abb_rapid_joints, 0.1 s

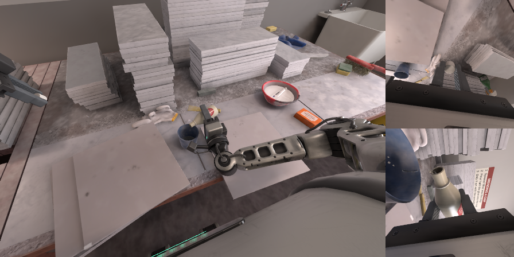R joints 34 49 -89 114 -59 -81 14, 457 -201 918, 100 -8 5, -4 13 99, 41. L joints 61 42 -34 102 68 -106 150, 508 230 1077, 32 -19 -93, 90 35 25, 21. Torso joints 444. Base. Head -21 52. Camera 111 -27 1310, 58 -22 -78, -35 -94 0
T_ROB_R: MoveAbsJ [33.9,49.4,-88.9,113.8,-59.1,-80.7,13.8], vmax, fine, tool0;
T_ROB_R: g_MoveTo 40.8;
T_ROB_L: MoveAbsJ [61.1,42.3,-34.2,102.0,67.6,-105.6,149.9], vmax, fine, tool0;
T_ROB_L: g_MoveTo 21.3;
Set_torso [443.7];
Set_base [0.0,0.0,0.0];
Set_head [-20.7,51.7];

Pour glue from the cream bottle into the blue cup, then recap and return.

T_ROB_R: g_MoveTo 34.4;
T_ROB_L: g_MoveTo 0.3;
Set_base [0.1,0.0,0.0];
